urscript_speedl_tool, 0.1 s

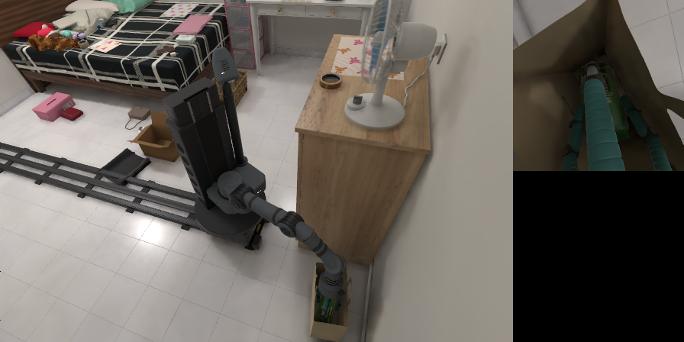R 201 1429 394, -8 94 -33, -99 -11 -5, 89. Base. Camera 1632, -6 75 66, 100 9 0

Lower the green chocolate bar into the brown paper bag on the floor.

speedl(in_tool([-0.030, -0.010, 0.089, 0.00, 0.00, 0.00]), a=5)
rq_move(106)
set_base([0.000, 0.000, 0.00])
